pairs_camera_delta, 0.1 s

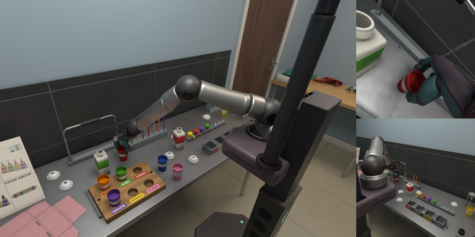R -311 179 1149, -5 85 52, -77 -36 53, 48, tips 15 14 124, 24 77 125, 6 78 125, -9 40 66, -21 39 60. Base. Camera 828, 5 -85 -52

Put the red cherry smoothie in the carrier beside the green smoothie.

grip=-17 thumb thumb_x=+0 thumb_y=+2 thumb_z=+0 index index_x=+0 index_y=-4 index_z=+0 middle middle_x=+0 middle_y=-3 middle_z=+0 ring ring_x=+0 ring_y=+0 ring_z=+0 little little_x=+1 little_y=+0 little_z=+0 | base forward=+0 left=+0 turn_left=+0.0
